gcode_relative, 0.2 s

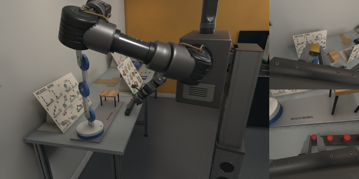R 534 -175 62, 68 27 -68, 37 -93 0, 16. L 652 133 532, 81 -29 -51, -34 -94 0, 26. Base. Camera -5 895 679, 38 -84 -38, -91 -41 -2

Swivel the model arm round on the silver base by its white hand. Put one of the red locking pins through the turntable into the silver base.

T1 G91 G1 X-0.1 Y10.6 Z22.4 A0.0 B0.0 C0.5 S0.0
T2 G91 G1 X0.8 Y-0.6 Z-1.1 A0.0 B-0.3 C-6.0 S0.0
